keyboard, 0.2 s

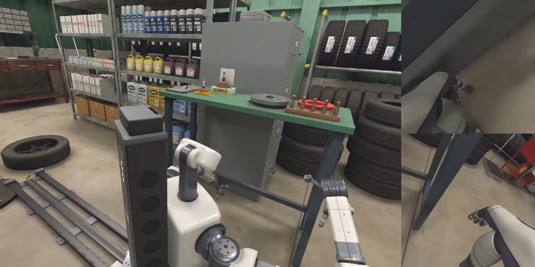R 558 605 633, 0 100 0, 87 0 50, 96, tips 15 -12 123, 21 106 124, 4 106 125, -13 107 122, -28 104 102. L 220 1103 1375, -2 100 -3, -54 -3 -84, 58, tips 15 3 125, 15 -97 126, 6 -44 75, -10 -40 66, -21 -39 60. Base. Camera 1129, 2 38 93, 100 -5 0

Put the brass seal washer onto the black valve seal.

L> d1 f5 w1 x1
